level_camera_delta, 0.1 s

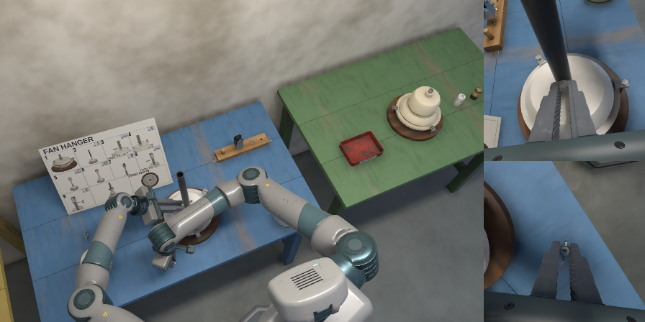R -225 1586 460, -2 100 0, -34 -1 -94, 14. L -202 1522 649, 65 70 30, 38 4 -92, 12. Base. Camera 1655, 1 88 48, 100 -2 0

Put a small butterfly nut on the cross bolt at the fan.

R530510507496471517486 L500500500500500500488 B500500500
